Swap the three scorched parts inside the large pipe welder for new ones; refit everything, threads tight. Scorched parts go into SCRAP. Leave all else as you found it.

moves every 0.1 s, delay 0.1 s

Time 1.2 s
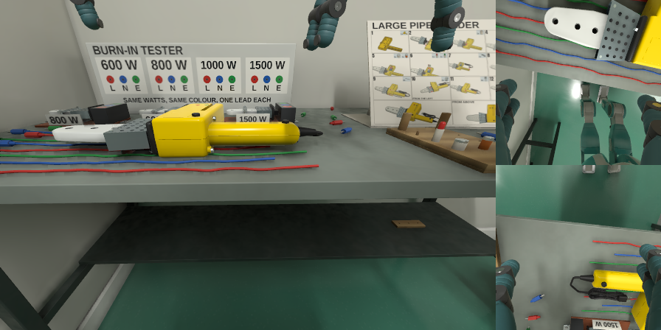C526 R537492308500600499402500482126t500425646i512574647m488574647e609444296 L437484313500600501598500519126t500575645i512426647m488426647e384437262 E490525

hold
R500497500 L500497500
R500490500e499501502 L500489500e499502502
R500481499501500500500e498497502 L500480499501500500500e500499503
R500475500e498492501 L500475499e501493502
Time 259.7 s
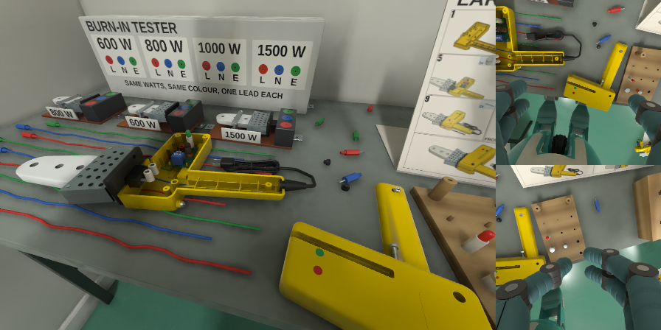C540 R574491276519598503589484458013t500484645i512514646m488514647e615425221 L518487303500600500599500487110t500564646i512437647m488437647e455399277 E514540

B499527500
B500526500
B500524501
B500522501
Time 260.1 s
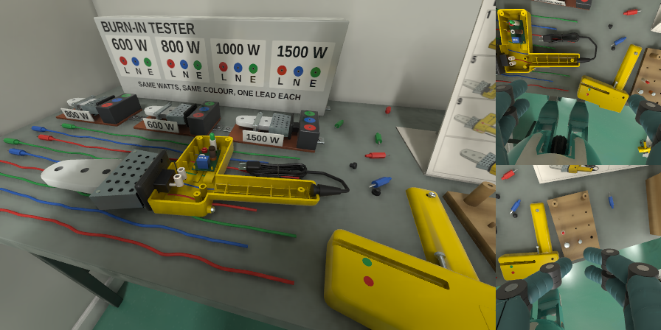C540 R579493270519598503589484457013t500484645i512514646m488514647e619426215 L523488298500600500599500485110t500564646i512437647m488437647e460400272 E514540

B500521500
B500520500
B500518500
B500516500
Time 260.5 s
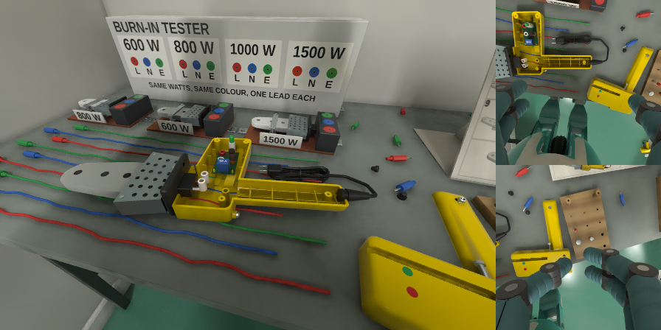C540 R579492271519598503589484458013t500484645i512514646m488514647e620425217 L522487299500600500599500486110t500564646i512437647m488437647e460399273 E514540

B500514500
L501500500 B500513500
B499511500
B499509500
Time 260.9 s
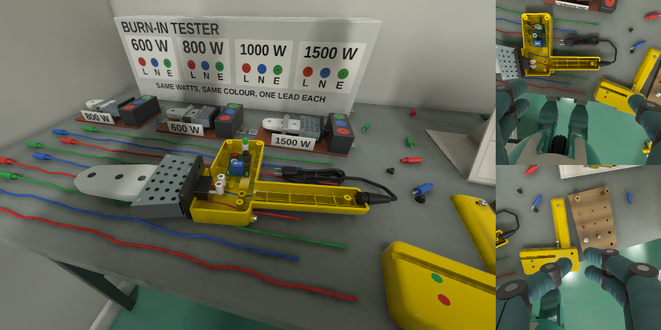C540 R580493272519598503589484458013t500484645i512514646m488514647e622427217 L524489299500600500599500486110t500564646i512437647m488437647e462401273 E514540

B500507501
B500505500
B500503500
hold
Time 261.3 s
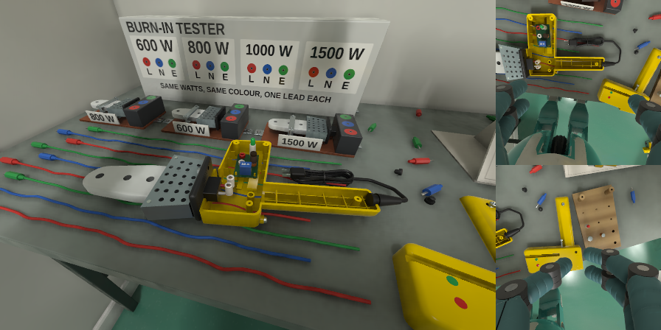C540 R580493273519598503589484458013t500484645i512514646m488514647e621426218 L524488300500600500599500487110t500564646i512437647m488437647e461400274 E514540

hold
hold
Le498502503
Le492507511
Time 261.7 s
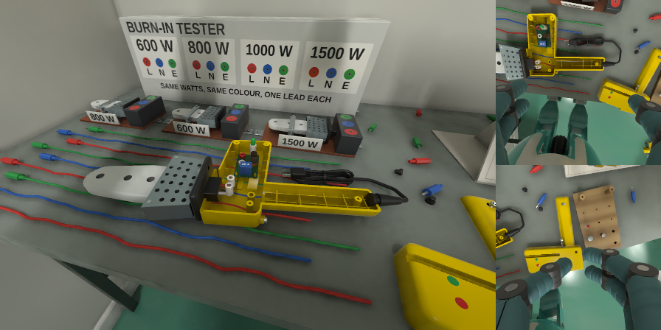C540 R580493273519598503590484458013t500484645i512514646m488514647e621426218 L524488300500600500599500487110t500564646i512437647m488437647e461401274 E514540

Le488514520
L500501500e486519524
Le486521524
Le487523523
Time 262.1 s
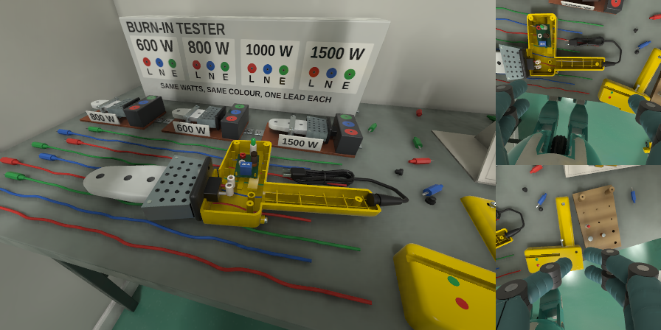C540 R580492273519598504590484458013t500484645i512514646m488514647e621426218 L524488300500600500599500487110t500564646i512437647m488437647e455408284 E514540

L500501499e489526523
Le490525520
Le493528520
Le494529518
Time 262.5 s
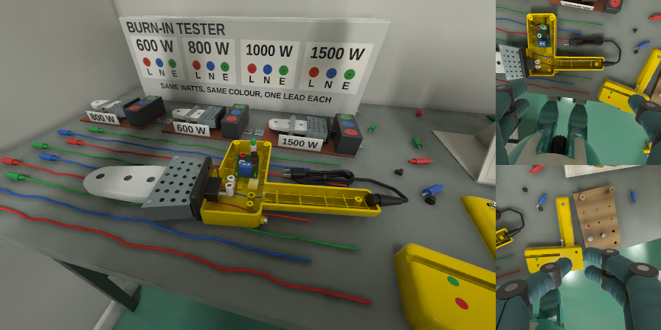C540 R580493273519598503590484458013t500484645i512514646m488514647e622426218 L524488300500600500599500487110t500564646i512437647m488437647e451420293 E514540

Le496530516
Le498532515
L500502499499500500500e500534515
Le501528511
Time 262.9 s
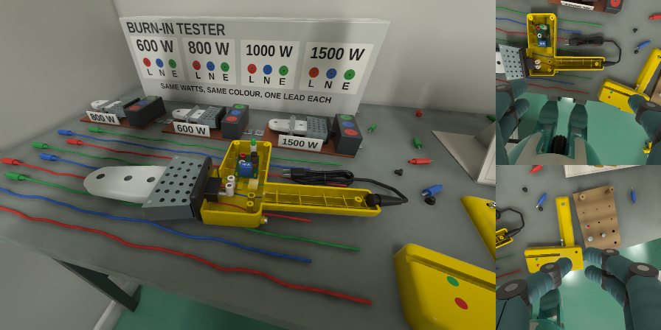C540 R582493271519598503589484458013t500484645i512514646m488514647e623427217 L525489298500600500599500486110t500564646i512437647m488437647e451434299 E514540

L500500500
hold
hold
hold
